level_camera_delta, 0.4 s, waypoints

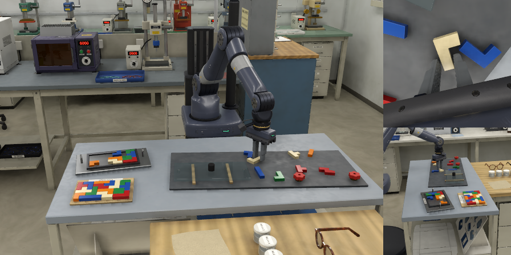R 260 687 1376, 0 100 0, -66 0 76, 24. Base. Camera 716, 0 38 92, 100 0 0

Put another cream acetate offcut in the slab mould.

R501500500499500500488 B500500500
